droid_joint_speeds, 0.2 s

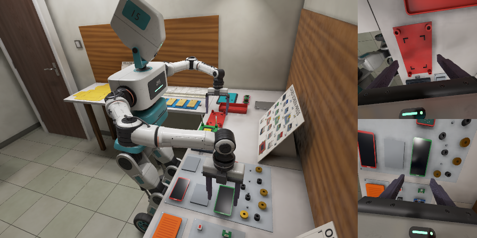R joints 96 49 -102 62 -83 85 -77, 565 -416 893, 0 0 -100, 100 -1 0, 81. L joints 76 71 -82 112 95 -77 -50, 410 281 860, 1 -26 -97, 100 2 0, 122. Torso joints 328. Base. Camera 632 -896 1516, -34 80 -50, 93 35 -9

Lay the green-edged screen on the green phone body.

[-0.19, -0.03, -0.01, -0.06, -0.03, -0.19, -0.02, 0.37, 0.00, -0.01, 0.00, 0.00, 0.00, 0.00, 0.00, 0.05, 0.000, 0.000, 0.000, 0.00]
